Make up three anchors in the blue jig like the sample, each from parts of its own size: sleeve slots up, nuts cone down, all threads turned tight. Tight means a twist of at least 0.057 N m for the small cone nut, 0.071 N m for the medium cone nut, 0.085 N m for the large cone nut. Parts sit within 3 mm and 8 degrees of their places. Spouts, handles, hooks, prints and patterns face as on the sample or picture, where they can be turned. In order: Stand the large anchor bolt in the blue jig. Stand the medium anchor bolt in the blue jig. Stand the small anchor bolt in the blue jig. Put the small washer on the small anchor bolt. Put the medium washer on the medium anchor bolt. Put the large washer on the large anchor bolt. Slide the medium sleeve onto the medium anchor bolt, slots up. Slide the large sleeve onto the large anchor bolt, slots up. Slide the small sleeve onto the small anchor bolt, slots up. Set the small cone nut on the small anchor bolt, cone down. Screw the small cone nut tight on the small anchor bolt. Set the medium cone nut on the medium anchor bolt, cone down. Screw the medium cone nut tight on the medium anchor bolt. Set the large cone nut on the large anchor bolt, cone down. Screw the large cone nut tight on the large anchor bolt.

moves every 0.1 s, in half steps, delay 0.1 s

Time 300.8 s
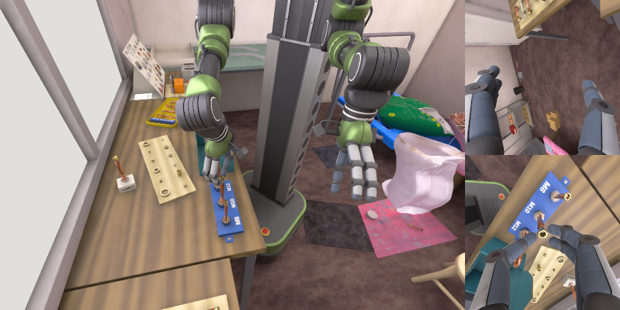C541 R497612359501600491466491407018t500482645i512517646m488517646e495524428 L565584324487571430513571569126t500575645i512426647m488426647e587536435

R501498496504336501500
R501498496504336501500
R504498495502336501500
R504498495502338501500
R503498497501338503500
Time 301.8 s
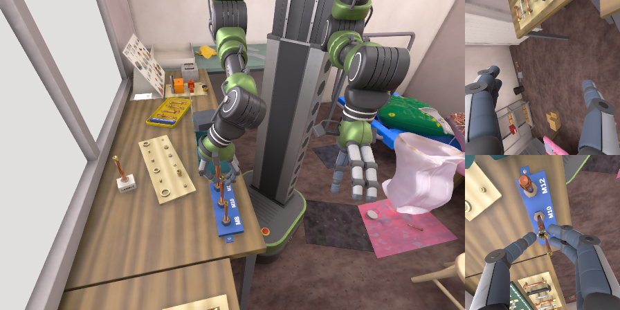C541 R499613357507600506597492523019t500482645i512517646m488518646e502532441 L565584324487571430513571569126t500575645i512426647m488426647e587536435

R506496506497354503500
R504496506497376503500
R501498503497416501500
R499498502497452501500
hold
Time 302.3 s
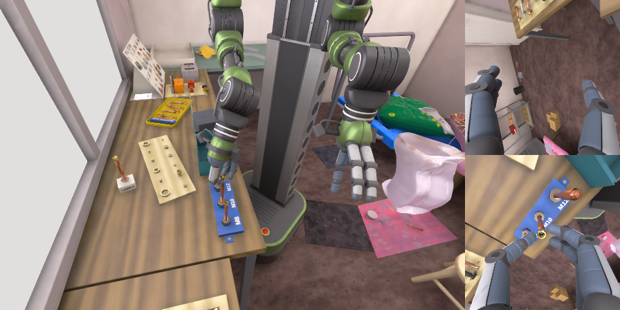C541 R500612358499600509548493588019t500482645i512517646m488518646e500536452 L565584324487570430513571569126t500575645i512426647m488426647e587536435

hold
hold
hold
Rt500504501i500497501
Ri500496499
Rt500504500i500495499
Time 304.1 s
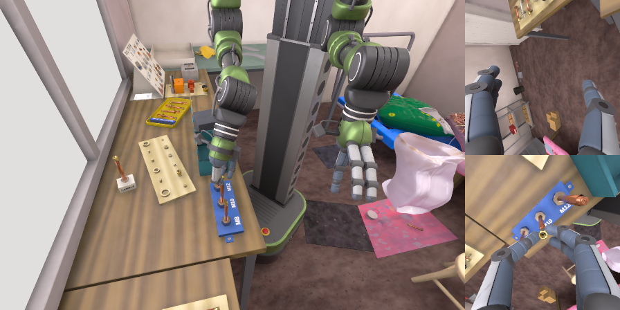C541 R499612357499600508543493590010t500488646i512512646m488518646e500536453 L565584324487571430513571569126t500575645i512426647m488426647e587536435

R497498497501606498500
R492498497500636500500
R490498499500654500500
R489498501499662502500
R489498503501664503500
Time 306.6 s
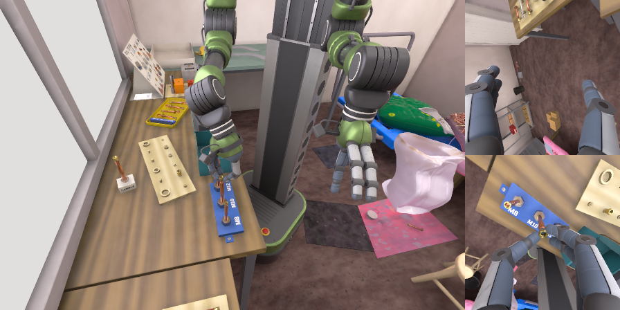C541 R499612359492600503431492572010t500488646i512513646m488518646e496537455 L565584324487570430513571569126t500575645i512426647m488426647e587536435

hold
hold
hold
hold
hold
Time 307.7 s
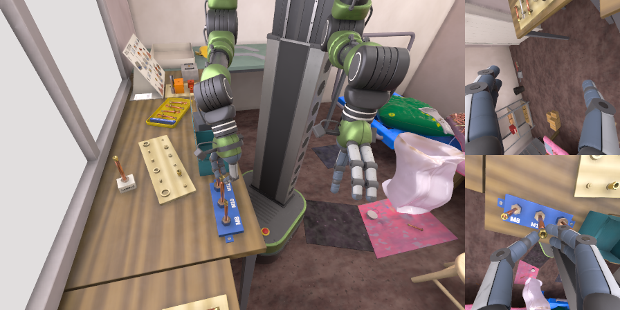C541 R500612359492600503434492575013t500486646i512514646m488519646e496536455 L565584324487570430513571569126t500575645i512426647m488426647e587536435

R496498507501350498500t500496500i500502500m500499500
R494498504501342498500t500495499m500496500
R495496503501338496500t500497499
R493496502501336496500
R493496502501336496500m500499500
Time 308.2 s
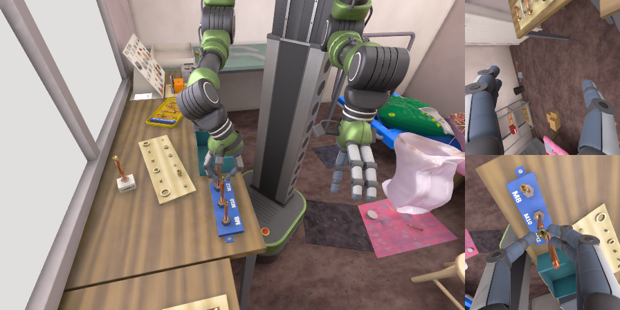C541 R498612360492600495401491486019t500481646i512517646m488518646e494532442 L565584324487571430513571569126t500575645i512426647m488426647e587536435

R494496500503338497500i500501500
R494496498503338499500
R494496498503338499500
R497496497503338499500
R497496497504338499500
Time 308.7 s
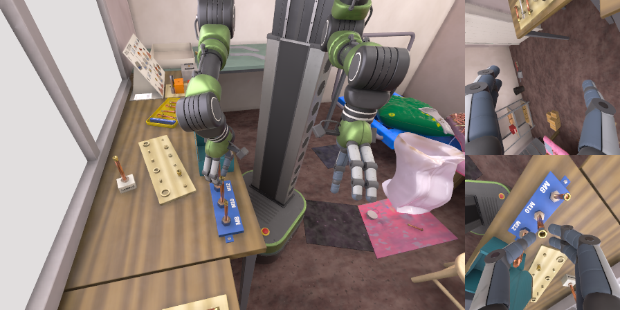C541 R497612359501600491466492406020t500481645i512518646m488517646e495524428 L565584324487571430513571569126t500575645i512426647m488426647e587536435

R499496496504338501500
R501498496504338501500
R504498495502336501500
R504498495502336501500
R505498497501336503500
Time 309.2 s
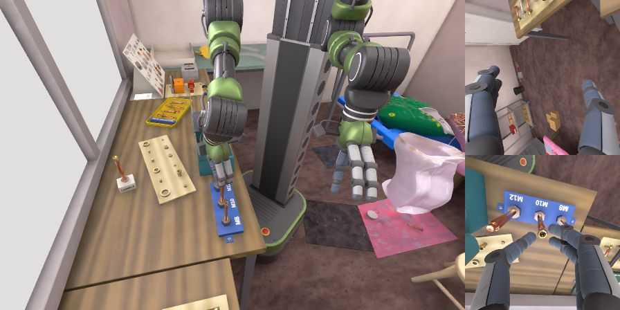C541 R497612357508600497566492425020t500481645i512518646m488517646e501524427 L565584324487571430513571569126t500575645i512426647m488426647e587536435

R504498499501338503500
R506498500501338503500
R508498503499338502500
R507498504499336502500
R506498506499340502500
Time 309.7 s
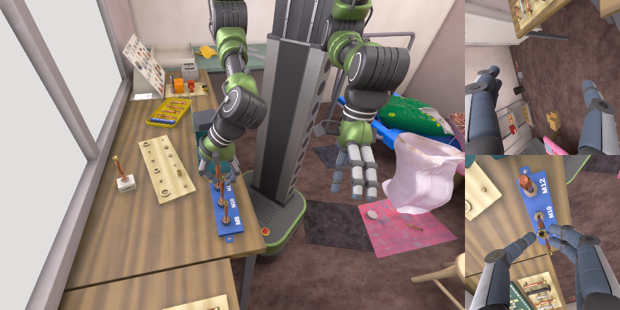C541 R499612357507600506597492523020t500481645i512518646m488517646e502532441 L565584324487571430513571569126t500575645i512426647m488426647e587536435

R506498506497354501500
R503496505497376501500
R501496503496416501500
R500496500497452501500
hold
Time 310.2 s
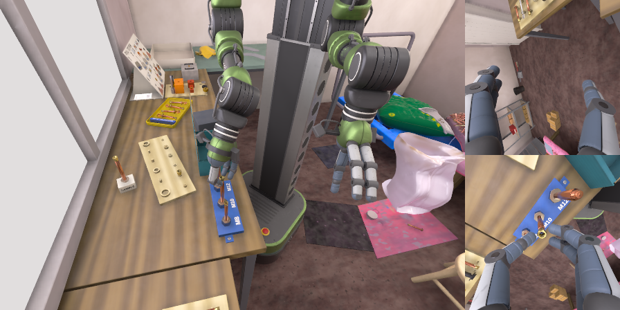C541 R499612357500600509547492588020t500481645i512518646m488517646e500536452 L565584324487570430513571569126t500575645i512426647m488426647e587536435

hold
hold
hold
R501500504t500504501i500497501
Ri500495499
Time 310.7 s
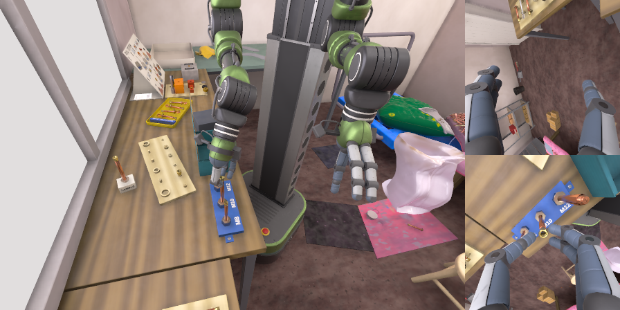C541 R499612357499600508542493590019t500481646i512518647m488517646e500536452 L565584324487571430513571569126t500575645i512426647m488426647e587536435

Rt500504500
Rt500504499i500494498
Ri500495498
R499498502i500495499
Rt500503500i500495499
Rt500505500
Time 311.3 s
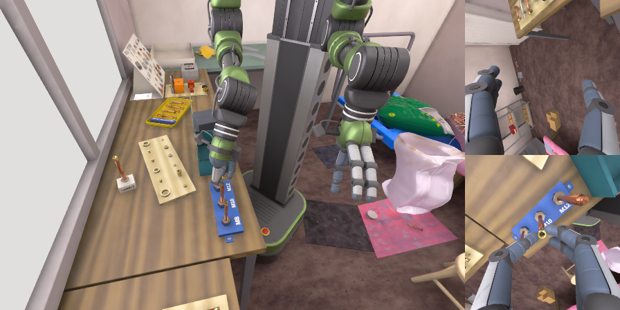C541 R500612357499600509542493590012t500486646i512512645m488517646e500536452 L565584324487571430513571569126t500575645i512426647m488426647e587536435

hold
Rt500506498
hold
Ri500495498
hold
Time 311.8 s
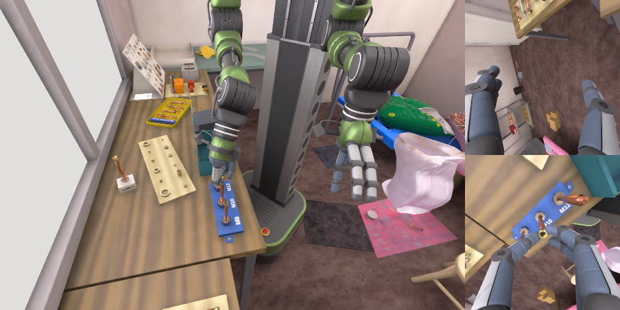C541 R499612357499600508542493590010t500488646i512513646m488517646e500536452 L565584324487571430513571569126t500575645i512426647m488426647e587536435

hold
R499500502498532499500
R498500499498566499500
R496500499498606499500
R492500497500634500500
R490500499500652500500
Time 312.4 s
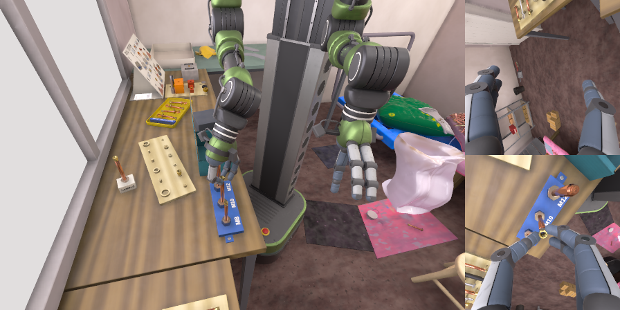C541 R499612357504600508577492564009t500489646i512513646m488517646e501534447 L565584324487570430513571569126t500575645i512426647m488426647e587536435

R489498501499662502500
R489498503499664502500
R490498505501666503500
R491498509501666503500
R492498510502666501500
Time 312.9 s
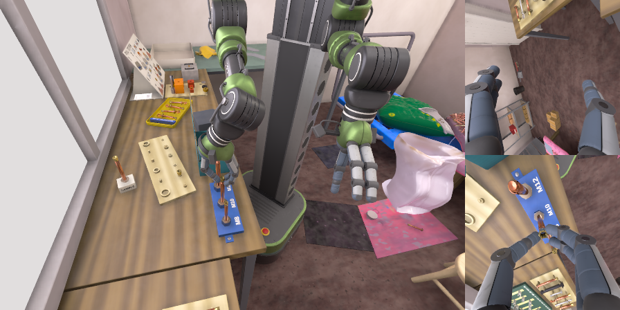C541 R498612357509600500592492462009t500489645i512513646m488517646e502526432 L565584324487571430513571569126t500575645i512426647m488426647e587536435

R492498512502666501500
R494498513502666501500
R496498513502666501500
R499498515503666499500
R502498513503666499500
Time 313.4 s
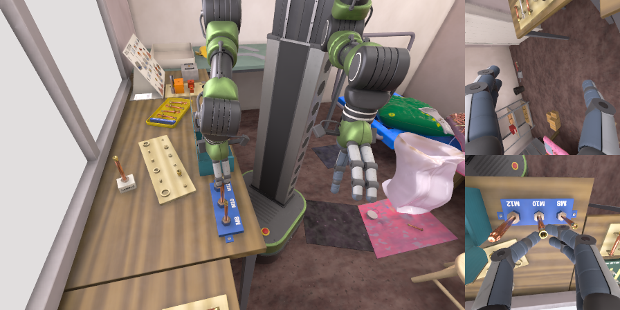C541 R497612358504600492508491401009t500489645i512513646m488517646e497523426 L565584324487571430513571569126t500575645i512426647m488426647e587536435

R504500514503666497500
R506500513503666497500
R509500509501666498500
R510498508501666498500
R513498506501666498500
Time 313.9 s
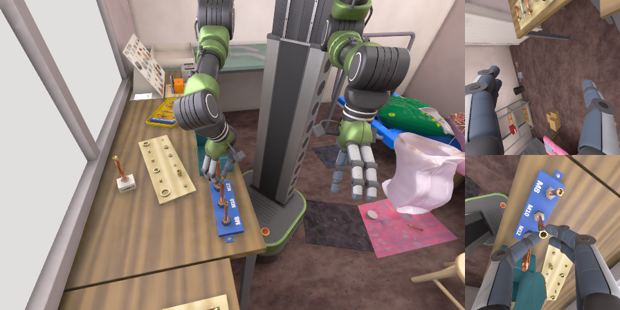C541 R498613360495600492415491447009t500489645i512513646m488517646e493529437 L565584324487571430513571569126t500575645i512426647m488426647e587536435

R511498504499666497500
R510500501499666497500
R511500499497664497500
R509500497497658497500
R508498496497638497500
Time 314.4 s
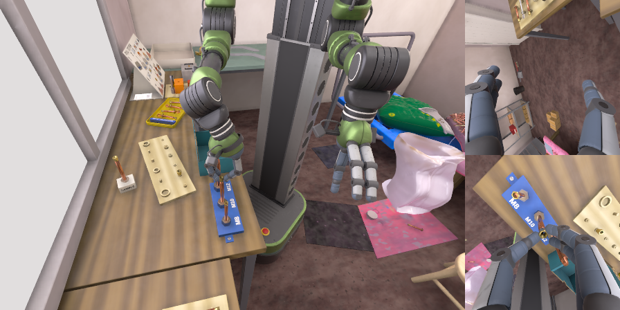C541 R499613360491600501414491551009t500489645i512513646m488517646e495536452 L565584324487570430513571569126t500575645i512426647m488426647e587536435

R506498494496612499500
R506498496496574499500
hold
hold
hold
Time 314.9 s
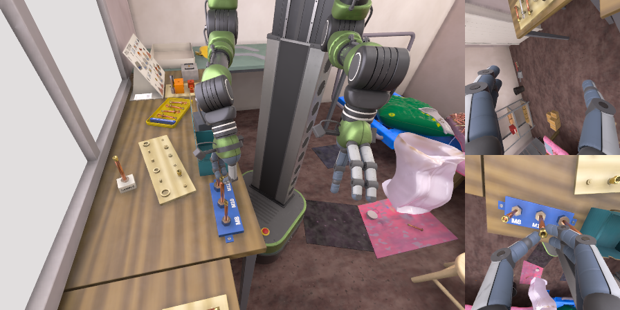C541 R500612359493600504450493586009t500489645i512513646m488517646e497537456 L565584324487571430513571569126t500575645i512426647m488426647e587536435

hold
hold
R499500504500498500500t500499500i500496499
R499500504500492500500i500499500
R498500506502466501500i500501500m500501500
R497500508502434501500t500499500i500503500m500503500
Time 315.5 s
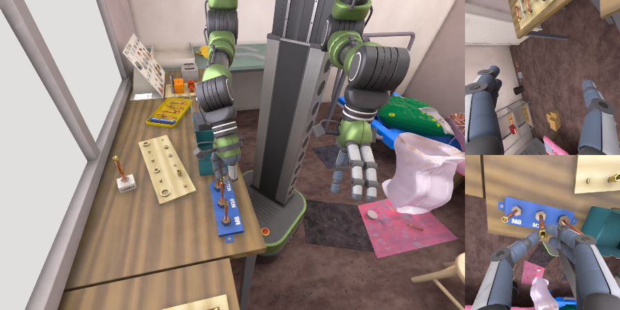C541 R500613359493600504448493585011t500487646i512513646m488517646e497537456 L565584324487570430513571569126t500575645i512426647m488426647e587536435

R495500509502396501500t500498500i500504500m500504500
R493500508500368500500t500497500m500502500
R494498506499350497500m500499500
R494496504499340497500t500498500m500497500
R495496503499338496500m500497500
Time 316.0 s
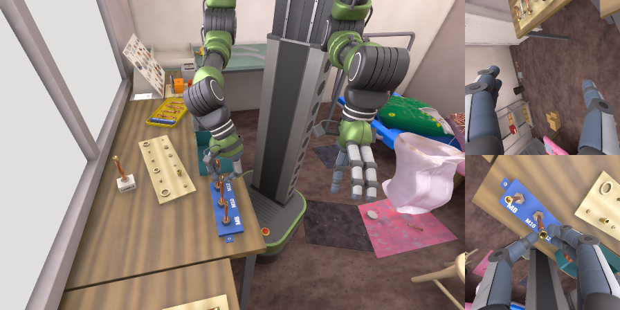C541 R499613360490600499405491528017t500484646i512516646m488520646e494534448 L565584324487571430513571569126t500575645i512426647m488426647e587536435

R493496502501336496500t500497500
R493496502501338496500
R494496500503338499500i500501500
R494496498503338499500
R494496498503338499500
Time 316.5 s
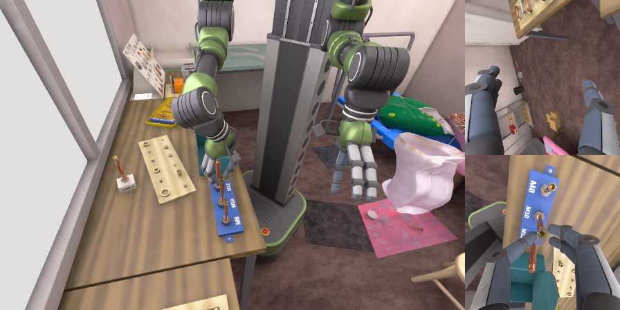C541 R497613360497600491430492429019t500481646i512517646m488517646e494527432 L565584324487571430513571569126t500575645i512426647m488426647e587536435

R497496497503338499500
R499496497502338501500
R501496496502336501500
R501498496504336501500
R502498494503336503500
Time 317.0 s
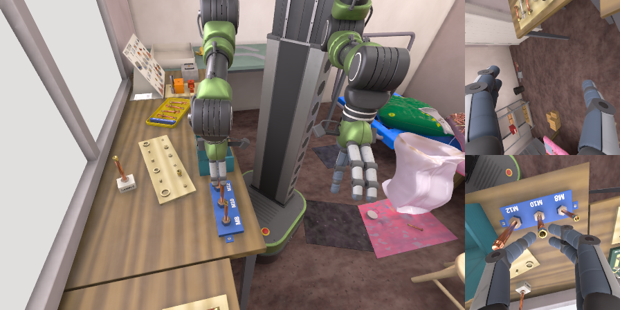C541 R497613358506600493529492405019t500481646i512518646m488517646e498522425 L565584324487571430513571569126t500575645i512426647m488426647e587536435

R504498495501338503500
R505498497501338503500
R504498499501338503500
R506498500501336503500
R506498502499336502500
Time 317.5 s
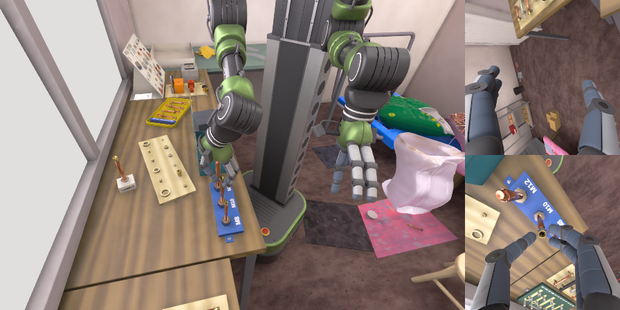C541 R498613357509600502598492480019t500481646i512518646m488517646e502528435 L565584324487571430513571569126t500575645i512426647m488426647e587536435

R508498503499336502500
R507498504499340502500
R506496506497354501500
R504496506497376501500
R501496503496416501500
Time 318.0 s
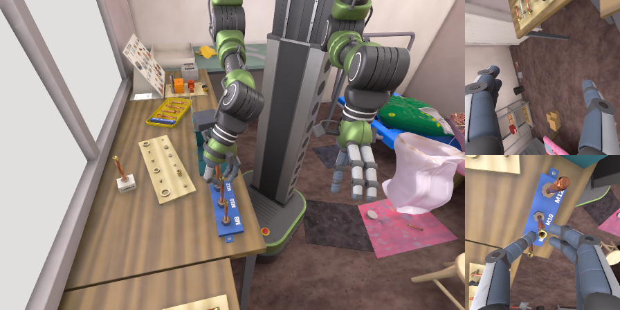C541 R499613357502600509566491575019t500481646i512518646m488517646e501535450 L565584324487571430513571569126t500575645i512426647m488426647e587536435

R499498502
R499498502497480501500
hold
hold
hold
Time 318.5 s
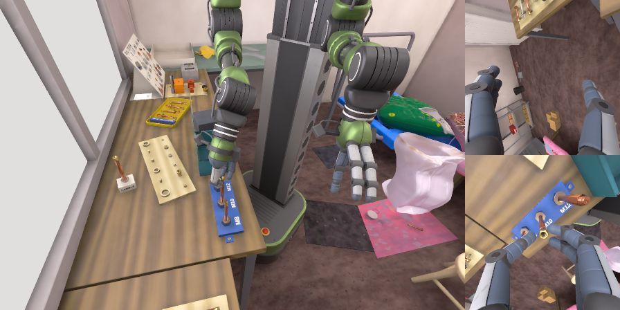C541 R499613357499600508542493590019t500481646i512518646m488517646e500536453 L565584324487571430513571569126t500575645i512426647m488426647e587536435

Rt500505500i500497501
Ri500495499
Rt500505500i500495499
R499500502t500503500i500494498
Ri500494498
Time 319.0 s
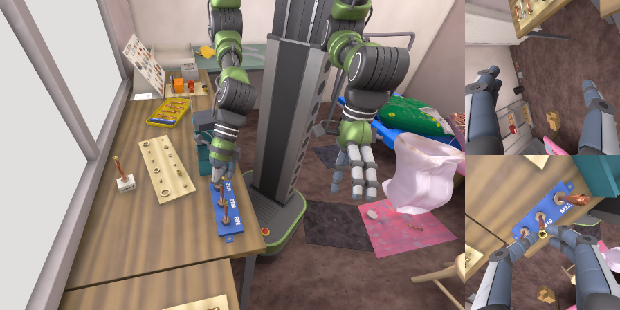C541 R499613357499600508542493590012t500486646i512513646m488517646e500536453 L565584324487570430513571569126t500575645i512426647m488426647e587536435

Rt500502499
Rt500503499i500494498
Rt500504498
Rt500505498i500494498
Rt500506498
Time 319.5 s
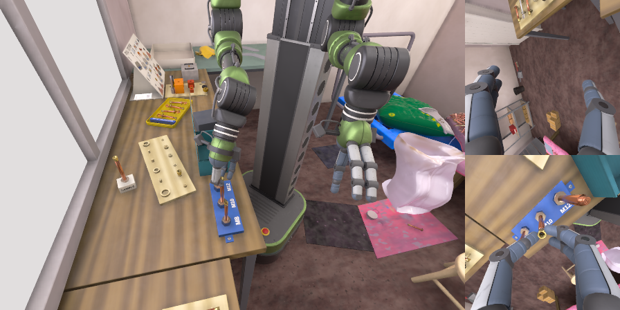C541 R499613357499600508542493590010t500487645i512511645m488517646e500536452 L565584324487571430513571569126t500575645i512426647m488426647e587536435

Rt500506498
hold
hold
R499498502500532500500
R497498501501566498500
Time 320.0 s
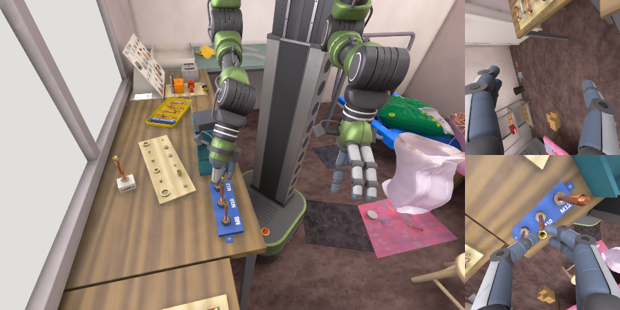C541 R499613357499600508545493589010t500488645i512512646m488517646e500536452 L565584324487571430513571569126t500575645i512426647m488426647e587536435

R496498501501606498500
R494498498500634500500
R492498499499652502500
R489498501499662502500
R489496503501666503500
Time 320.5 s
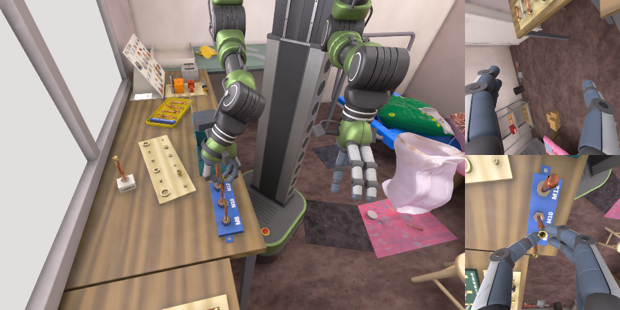C541 R499613357507600506596491527010t500488645i512512646m488517646e502531441 L565584324487571430513571569126t500575645i512426647m488426647e587536435

R488496504501666503500
R489496507501666503500
R491498509503666503500
R492498512503666503500
R496498513504666501500
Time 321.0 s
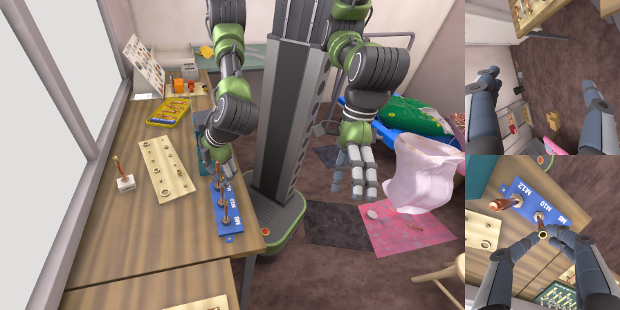C541 R497613357509600497567492426010t500488645i512512646m488517646e500523426 L565584324487571430513571569126t500575645i512426647m488426647e587536435

R497498516502666501500
R499496515502664501500
R501498515503664499500
R504498512503666499500
R507498511503666499500
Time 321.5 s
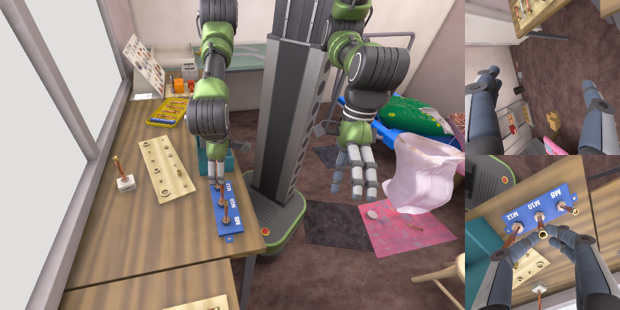C541 R497613359501600491465492407010t500488645i512512646m488517646e495524428 L565584324487571430513571569126t500575645i512426647m488426647e587536435

R509498509501666498500
R509498509501666498500
R512498508501666498500
R511498504501666496500
R510498501499666497500
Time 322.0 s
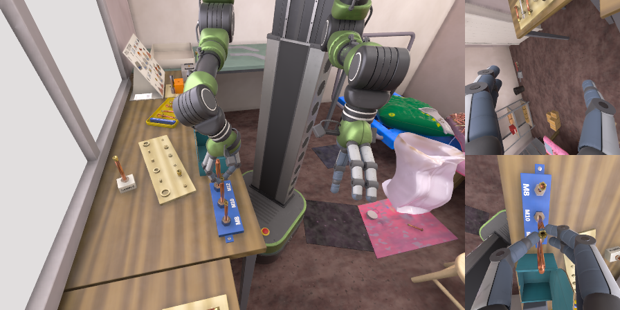C541 R498613360492600496401491488010t500488645i512512646m488517646e494532443 L565584324487570430513571569126t500575645i512426647m488426647e587536435

R511498499499664497500
R509498497499658497500
R508498496497638497500
R508498496496612499500
R505498497496574499500
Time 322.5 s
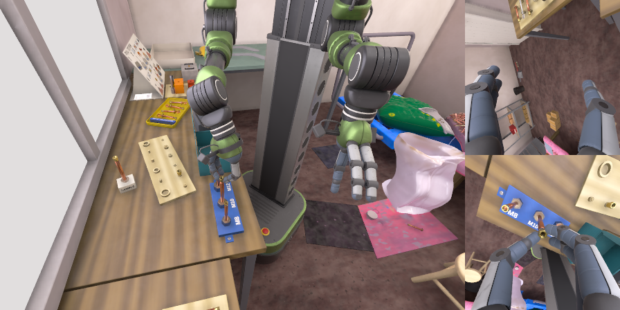C541 R499613359492600504436492576010t500488645i512512646m488517646e496536455 L565584324487570430513571569126t500575645i512426647m488426647e587536435

hold
hold
R502498501
hold
hold
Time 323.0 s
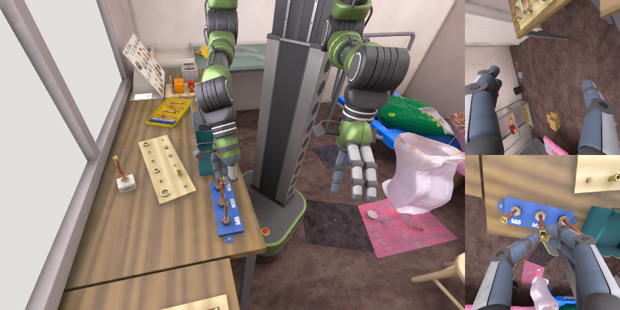C541 R500613359494600504450493586010t500488645i512512646m488517646e497537456 L565584324487571430513571569126t500575645i512426647m488426647e587536435

R499498502t500499500i500495498
R499498502499492502500t500499500i500498499
R499498504499466502500i500501500m500501500
R497498508499434502500t500499500i500503500m500503500
R497498509500396500500t500498500i500504500
R495498509500368500500m500501500
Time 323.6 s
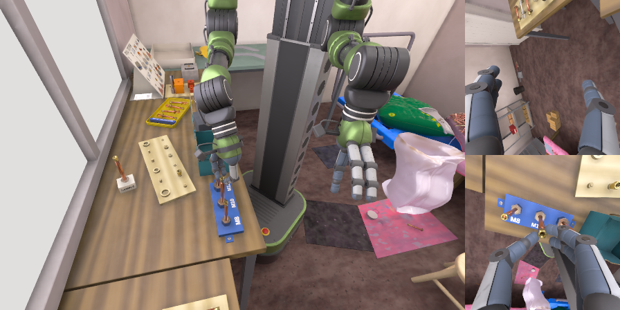C541 R500613359492600503434492575013t500486646i512514646m488518646e496536455 L565584324487570430513571569126t500575645i512426647m488426647e587536435

R496498507501350498500t500497500m500498500
R494498504501342498500
R495496503501338498500t500498499i500501500
R493496502501338496500t500498500i500501501
R493496502501336496500
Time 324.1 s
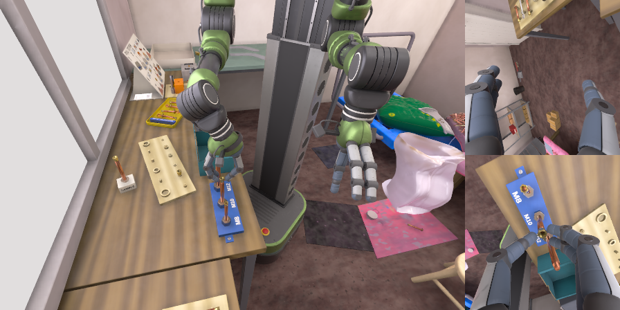C541 R498613360492600495401491486017t500483645i512516646m488517646e494532442 L565584324487571430513571569126t500575645i512426647m488426647e587536435

R493496502503338497500
R494496500503338499500i500501500
R494496498503338499500
R497496497503338499500
R497496495504338501500
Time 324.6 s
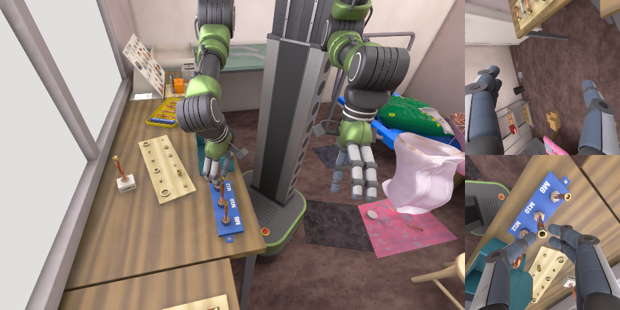C541 R497613359501600491465491407019t500481646i512517647m488517646e495524427 L565584324487571430513571569126t500575645i512426647m488426647e587536435

R500496494504338501500
R501498496504336501500
R502498494502336501500
R503498497501336503500
R505498497501338503500
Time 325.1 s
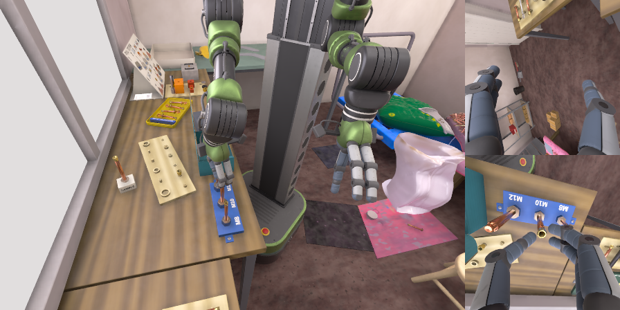C541 R497613357508600497566492425019t500481646i512518646m488517646e501523427 L565584324487571430513571569126t500575645i512426647m488426647e587536435

R506498500501338503500
R508498501501338503500
R508498503499336502500
R508498503499336502500
R507498504499340502500
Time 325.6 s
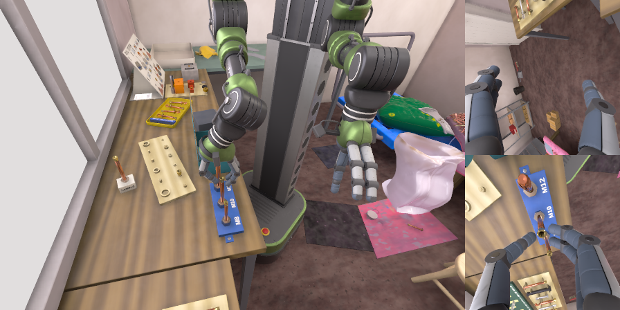C541 R499613357507600506597492523019t500481646i512518646m488517646e502531441 L565584324487571430513571569126t500575645i512426647m488426647e587536435

R504496506497354501500
R503496505497376501500
R501496504496416501500
hold
R499500502497480501500
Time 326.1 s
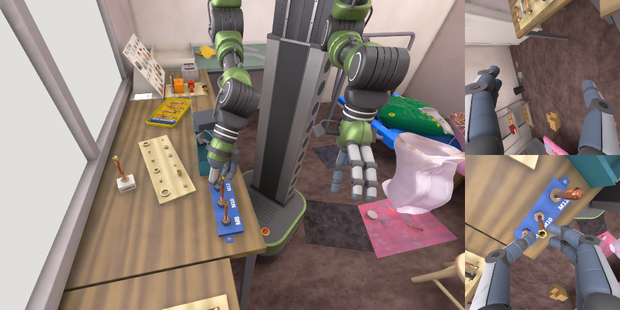C541 R500613357500600509547492588019t500481646i512518646m488517646e500536452 L565584324487570430513571569126t500575645i512426647m488426647e587536435

hold
hold
hold
Rt500504500i500497500
Ri500495499
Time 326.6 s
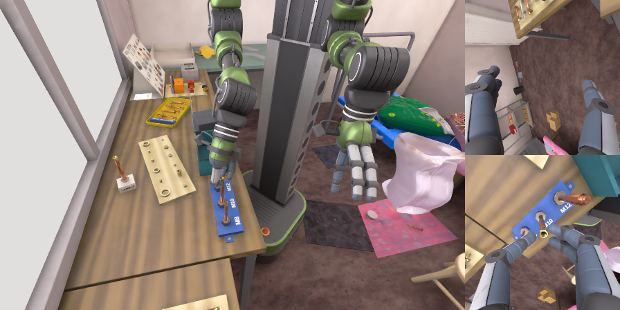C541 R499613357499600508543493590019t500482646i512517646m488517646e500536452 L565584324487571430513571569126t500575645i512426647m488426647e587536435

Rt500504500i500495499
Rt500504500i500495499
Ri500495499
Ri500495499
Rt500503499i500494498
Rt500504499
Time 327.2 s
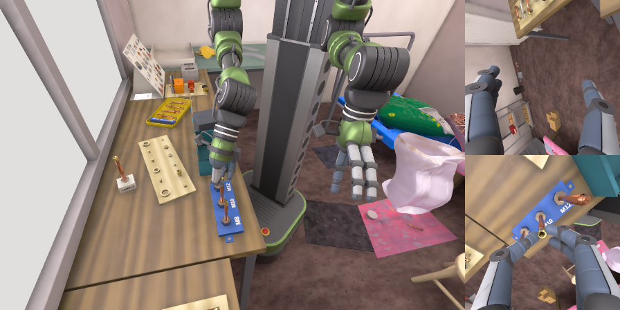C541 R499613357499600508543493590011t500486646i512512646m488517646e500536452 L565584324487571430513571569126t500575645i512426647m488426647e587536435

hold
Rt500506498
hold
hold
R499498502501530498500
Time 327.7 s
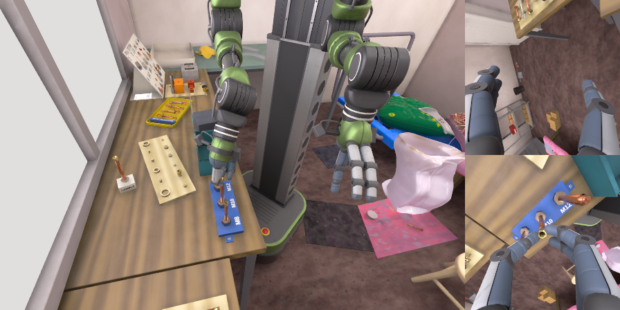C541 R499613357499600508543493590010t500488646i512512646m488517646e500536452 L565584324487571430513571569126t500575645i512426647m488426647e587536435

R497498501501564498500
R496498501501606498500
R492498497500636500500
R490498499499654502500
R489498501501662503500
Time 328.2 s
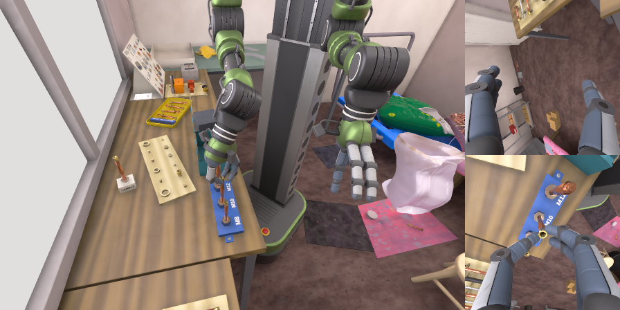C541 R499613357505600508583491555010t500488645i512512646m488517646e502533444 L565584324487571430513571569126t500575645i512426647m488426647e587536435

R489498503501664504500
R490498505501666503500
R491496508501666503500
R492496512501666503500
R492498512504666501500
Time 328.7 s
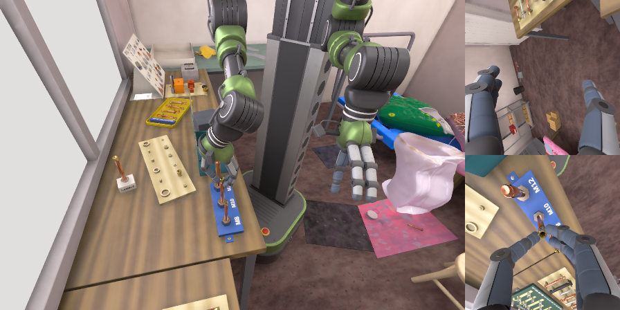C541 R498613357509600499587491452010t500488645i512512646m488517646e501525429 L565584324487571430513571569126t500575645i512426647m488426647e587536435

R493498515504666501500
R496498513504666501500
R499498515502666501500
R502498513502664501500
R504498514503666499500
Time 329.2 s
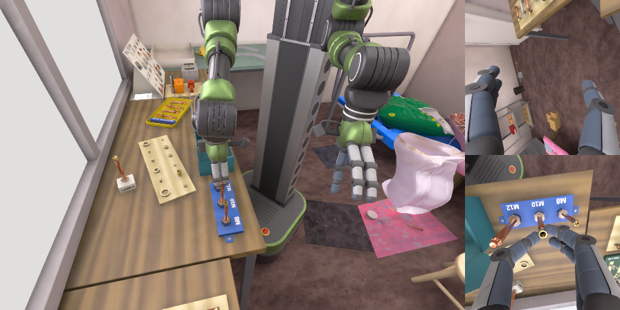C541 R497613359503600492497492400010t500488645i512512646m488517646e496523426 L565584324487571430513571569126t500575645i512426647m488426647e587536435

R507498511501666498500
R509498509501666498500
R510498508501666498500
R513498506501666496500
R511498504501666498500
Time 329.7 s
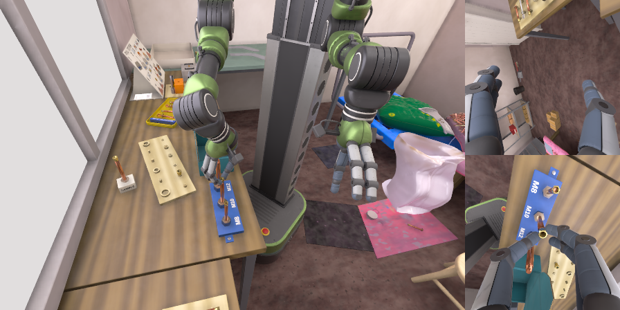C541 R498613359494600493410492457010t500488645i512512646m488517646e493531440 L565584324487571430513571569126t500575645i512426647m488426647e587536435

R512498502499666497500
R511498499499664497500
R509498499497658497500
R508498496497638497500
R506498496496612499500
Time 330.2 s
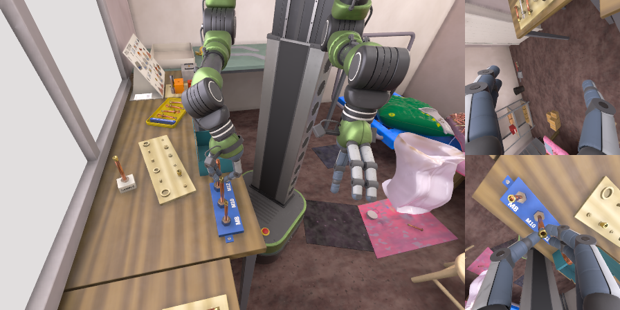C541 R499613360491600502420492559010t500488645i512512646m488517646e496536453 L565584324487570430513571569126t500575645i512426647m488426647e587536435

R506498496496572499500
R505498497498540499500
hold
R501498503
hold
